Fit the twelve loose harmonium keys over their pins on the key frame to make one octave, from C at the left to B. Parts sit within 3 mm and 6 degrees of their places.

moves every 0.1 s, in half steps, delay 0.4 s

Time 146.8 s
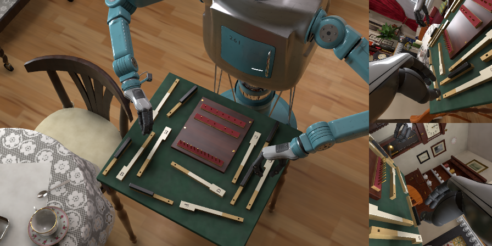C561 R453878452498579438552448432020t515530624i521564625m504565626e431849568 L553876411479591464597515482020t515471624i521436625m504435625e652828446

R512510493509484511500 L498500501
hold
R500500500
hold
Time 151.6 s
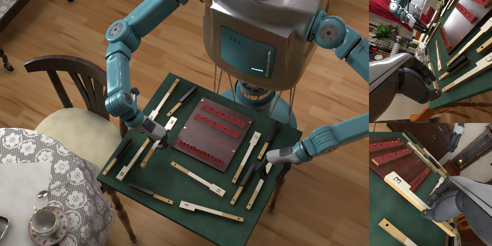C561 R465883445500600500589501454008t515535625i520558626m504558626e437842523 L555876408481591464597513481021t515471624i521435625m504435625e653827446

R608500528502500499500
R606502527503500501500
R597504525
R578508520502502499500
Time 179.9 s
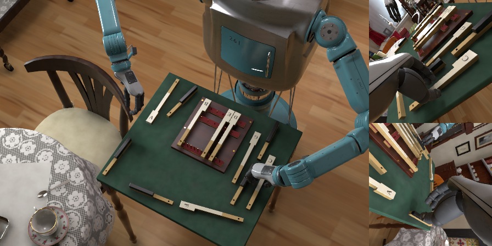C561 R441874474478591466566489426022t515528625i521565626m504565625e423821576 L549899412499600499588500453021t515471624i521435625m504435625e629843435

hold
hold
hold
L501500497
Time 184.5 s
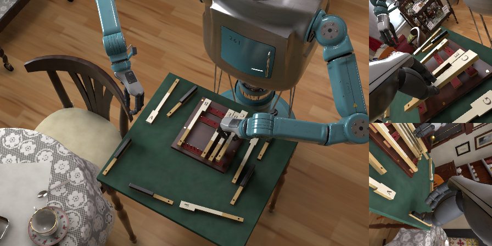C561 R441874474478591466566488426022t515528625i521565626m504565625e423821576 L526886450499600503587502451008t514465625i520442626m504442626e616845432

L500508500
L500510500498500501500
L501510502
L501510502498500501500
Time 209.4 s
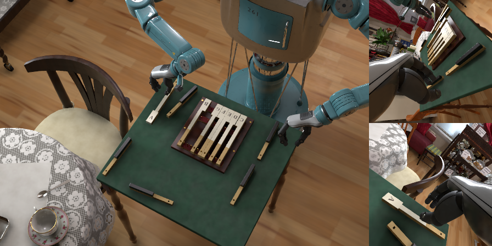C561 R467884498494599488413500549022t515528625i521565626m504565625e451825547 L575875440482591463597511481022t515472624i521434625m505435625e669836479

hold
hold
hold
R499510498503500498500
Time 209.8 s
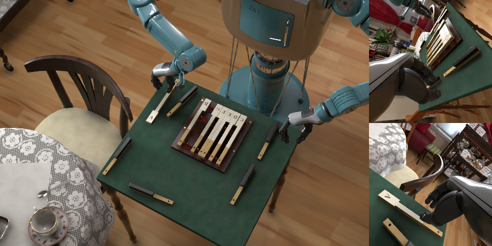C561 R467884499494599489413500549022t515528625i521565626m504565625e453825550 L575875441482591464597511481022t515472624i521434625m505435625e671836482

R501522497507500496500e507498489
R500538496510500494500e510496485
R498548492510500494500e513506483
R496554493510500494500
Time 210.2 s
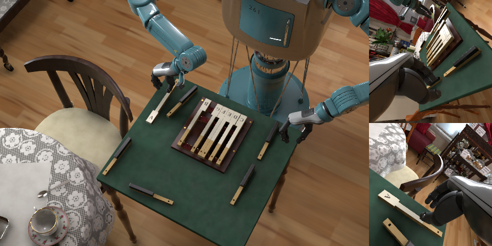C561 R468884499494599489413500549022t515528625i521565626m504565625e453825550 L575875441482591464597511481022t515472624i521434625m505435625e671836482

R497552495510500494500
R501538497
R502524499
R500512500
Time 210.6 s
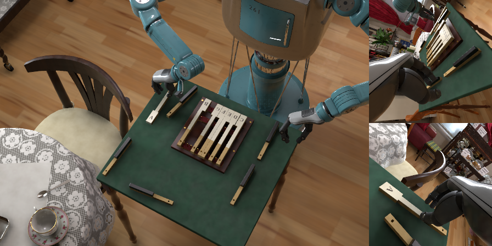C561 R468893498498600496413500549022t515528625i521565626m504565625e455825547 L575875441482591464597511481022t515472624i521434625m505435625e671836482

hold
hold
hold
R500500500
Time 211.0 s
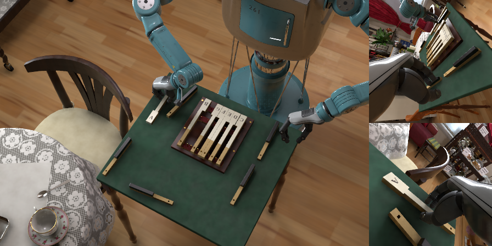C561 R468900498500600500413500549022t515528625i521565626m504565625e457830545 L575875441482591464597511481022t515472624i521434625m505435625e671836482

hold
R498500501
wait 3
Rt500508500i500491500m500492500
hold
Rt500507500
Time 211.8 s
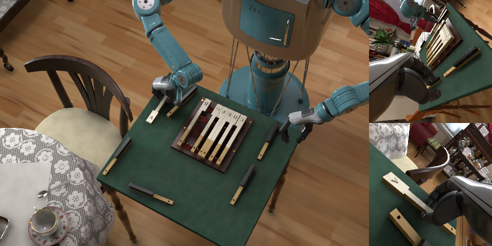C561 R467900498500600499413500549022t515528625i521565626m504565625e457830546 L575875441482591464597511481022t515472624i521434625m505435625e671836482

hold
Rt500506499i500497499m501496500
Rt500508498i500495498m501495499
Rt500511497i500494498m501494499
Rt500512496i499494497m501493498
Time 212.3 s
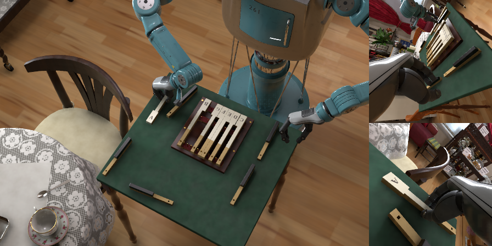C561 R467900498500600499413500549010t515534625i521558626m504559625e457830546 L575875441482591464597511481022t515472624i521434625m505435625e671836482

Rt500514495i499493497m500493497
Rt500516494m500493496
hold
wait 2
R500480500
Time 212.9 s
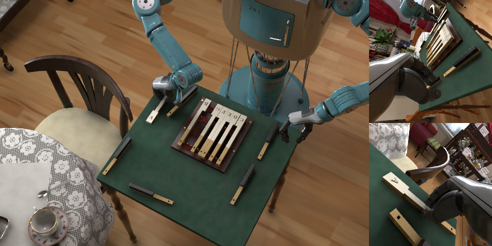C561 R467900498500600500413500549008t515535625i521557625m505557626e457830546 L575875441482591464597511481022t515472624i521434625m505435625e671836482

R499458498500498500500e495472499
R499432494500490500500e492440493
R499420487500480500500e492416493
R500436472502458499500e495428496
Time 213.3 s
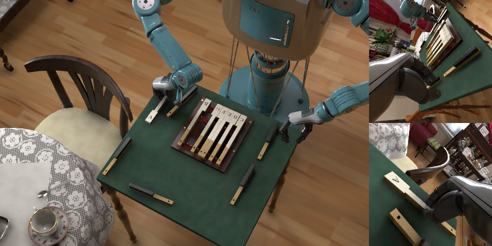C561 R467900498500600499413500549007t515535624i521558625m505557626e457830546 L575875441482591464597511481022t515472624i521434625m505435625e671836482

R502464460502436499500e495454503
R506488450502420499500e492474509
R510498446500412500500
R518500443500408500500
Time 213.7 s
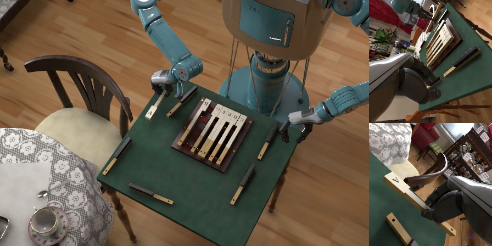C561 R467888497500600499410500543007t515535624i521558625m505557626e455819545 L575875441482591464597511481022t515472624i521434625m505435625e671836482

R524500445499406498500
R529500446498406497500
R533500449496406498500
R538500453496408498500e490494515
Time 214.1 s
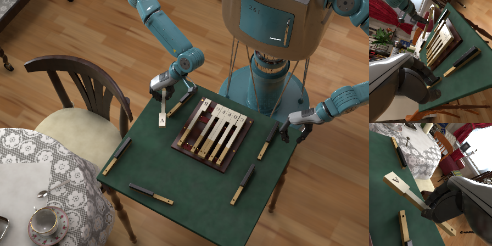C561 R468883487501600501400501490007t515535624i521558625m505557626e454812546 L575875441482591464597511481022t515472624i521434625m505435625e671836482

R542500457499408498500e493490511
R545498462499406498500e498492504
R547500469498408497500e500494500
R542500476498416497500e504492495
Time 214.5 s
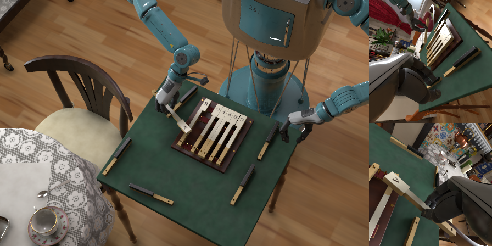C561 R474883476501600501428501430007t515535624i521558625m505557626e452811550 L575875441482591464597511481022t515472624i521434625m505435625e671836482

R538500482498424497500e509496488
R538498485498428497500
R536500491498428497500
R535500493498428497500e507556489
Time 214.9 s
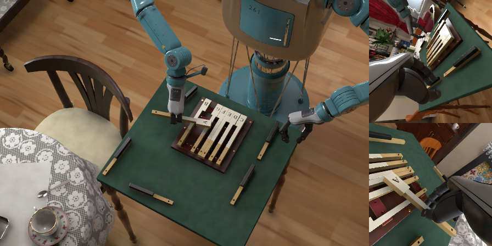C561 R483883468500600502487502401007t515535624i521558625m505557626e451809551 L575875441482591464597511481022t515472624i521434625m505435625e671836482

R533502497499422498500e514570485
R533504502499418498500e526562473
R530506504498428497500e531542470
R521512504498448497500
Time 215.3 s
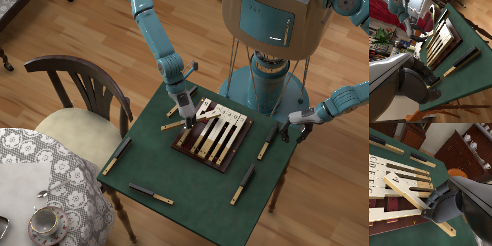C561 R491883465501600502540501408007t515535624i521558625m505557626e453811548 L575875441482591464597511481022t515472624i521434625m505435625e671836482

R509514504497470499500
R503512501498488501500
hold
R500502500501500502500
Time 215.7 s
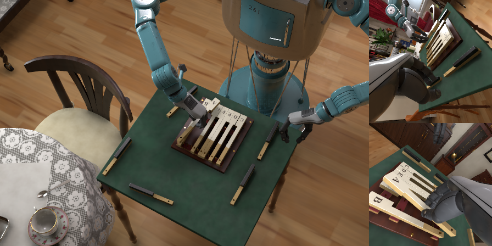C561 R498884465502600502581499442007t515536624i521558625m505557626e458823543 L575875441482591464597511481022t515472624i521434625m505435625e671836482

hold
hold
hold
R500502500499500503500
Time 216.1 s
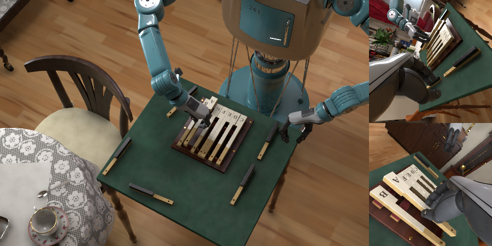C561 R499886465503600501588498453007t515536624i521558625m505557626e460825541 L575875441482591464597511481022t515472624i521434625m505435625e671836482

R500506500
R500508500499498503500
R500510500
R501510502497500502500
R501510502
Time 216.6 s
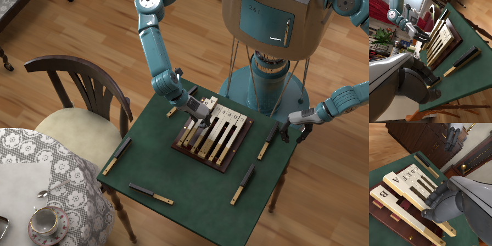C561 R499887465501600501588499453007t515536624i521558625m505557626e460825541 L575875441482591464597511481022t515472624i521434625m505435625e671836482

R499510503497500502500
R500510500495500503500
R501510502495500503500
R501510502497500502500
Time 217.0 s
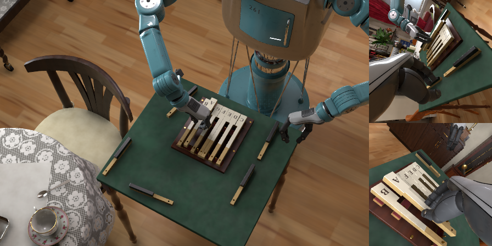C561 R499888465500600500589500454007t515536624i521558625m505557626e460826541 L575875441482591464597511481022t515472624i521434625m505435625e671836482

R500508500497500502500
hold
hold
Rt500495500i500504500m500503500
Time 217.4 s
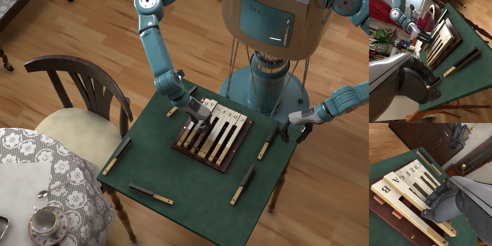C561 R499891465498600497589500454007t515536624i521558625m505557626e459827542 L575875441482591464597511481022t515472624i521434625m505435625e671836482

Rt500492500i500508500m500505500
Rt500489500i500509500m500507500
Rt500494500i500505500m500504500
Rt500499500i500499500m500499500
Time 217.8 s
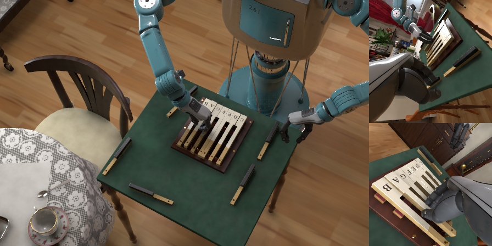C561 R499892465497600495589501454008t515535624i521558625m505557626e459827543 L575875441482591464597511481022t515472624i521434625m505435625e671836482

Rt500503501i500495500
Rt501505501m500497500
Rt501507501i500498500
Rt500502500
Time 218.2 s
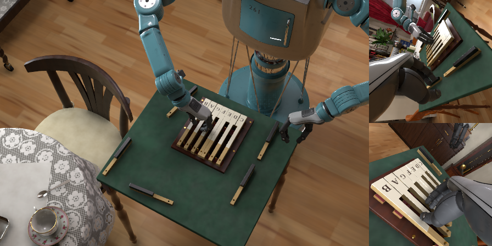C561 R499891465497600495589500454021t515529624i521566625m505564626e459827542 L575875441482591464597511481022t515472624i521434625m505435625e671836482

Rt500499500
Rt499497499
hold
hold
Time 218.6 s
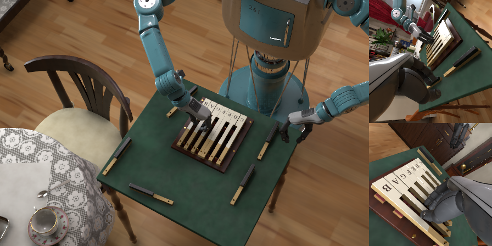C561 R499892465497600496589501454012t516534625i521561625m505560626e459827543 L575875441482591464597511481022t515472624i521434625m505435625e671836482

R500490500t500496500i500504500m499505500
R499478503
R496466509500502500500
R492460518498504501500t500499500
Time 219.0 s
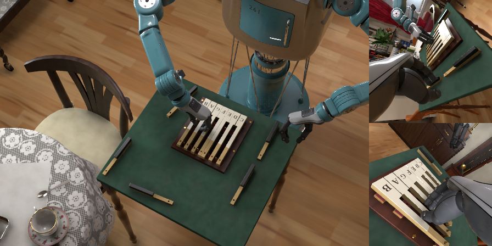C561 R499892465497600496589500454014t515532624i521562625m505560626e459827543 L575875441482591464597511481022t515472624i521434625m505435625e671836482

R483468542492510502500e456468551
R472484567488514503500e440472581
R463496588484518500500e436480606
R462504598484520500500e443488618
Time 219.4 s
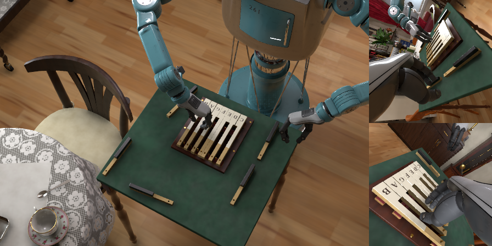C561 R499886467497600495588500453022t515528624i521565625m504565626e458825544 L575875441482591464597511481022t515472624i521434625m505435625e671836482

R462510598484520500500e456494620
R467514591486516499500e470502612
R476514567489512497500e483504583
R487512542495508499500
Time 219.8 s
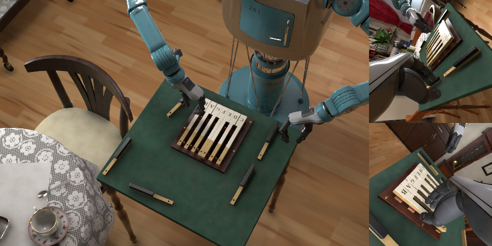C561 R492883481494599486582497443022t515528624i521566625m504565626e447820559 L575875441482591464597511481022t515472624i521434625m505435625e671836482

R494506517497504499500
R499502505
hold
hold
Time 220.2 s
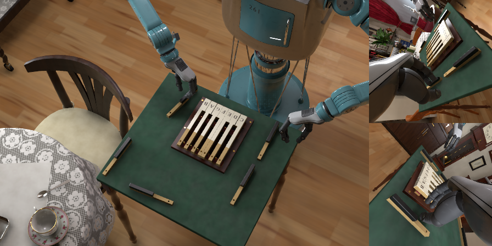C561 R486886497493597477576490435022t515528624i521566625m504565626e440819582 L575875441482591464597511481022t515472624i521434625m505435625e671836482

hold
R497512495512500497500
R496526489524500493500
R496540486532500491500
R497548488532500491500
